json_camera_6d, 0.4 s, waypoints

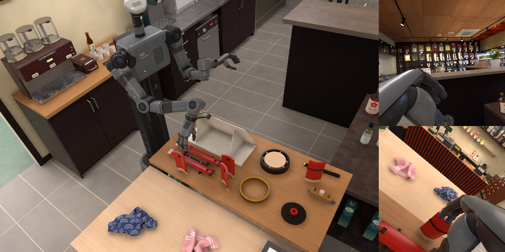R 1 95 1613, 11 72 68, -61 59 -53, 60, tips 17 9 124, 27 85 125, 6 85 125, -16 86 121. L 294 -388 1846, 83 42 37, -39 91 -17, 34, tips 17 -22 124, 26 -72 125, 6 -72 124, -15 -72 121. Base. Camera 1361, -12 -72 -68
{"right": {"position": [0.001, 0.095, 1.613], "rotation": [0.784, 0.359, -0.506, -0.610, 0.590, -0.528], "gripper": 0.060, "thumb": [0.017, 0.009, 0.124], "index": [0.027, 0.085, 0.125], "middle": [0.006, 0.085, 0.125], "ring": [-0.016, 0.086, 0.121]}, "left": {"position": [0.294, -0.388, 1.846], "rotation": [0.407, 0.002, -0.913, -0.389, 0.905, -0.171], "gripper": 0.034, "thumb": [0.017, -0.022, 0.124], "index": [0.026, -0.072, 0.125], "middle": [0.006, -0.072, 0.124], "ring": [-0.015, -0.072, 0.121]}, "base": [0.000, 0.000, 0.000]}

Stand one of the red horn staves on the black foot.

{"right": {"position": [0.001, 0.095, 1.613], "rotation": [0.786, 0.357, -0.504, -0.608, 0.592, -0.530], "gripper": 0.052, "thumb": [0.017, 0.008, 0.124], "index": [0.027, 0.086, 0.125], "middle": [0.006, 0.067, 0.122], "ring": [-0.016, 0.086, 0.121]}, "left": {"position": [0.294, -0.388, 1.846], "rotation": [0.407, 0.003, -0.913, -0.389, 0.905, -0.171], "gripper": 0.033, "thumb": [0.017, -0.022, 0.124], "index": [0.026, -0.071, 0.125], "middle": [0.006, -0.072, 0.125], "ring": [-0.015, -0.072, 0.121]}, "base": [0.000, 0.000, 0.000]}
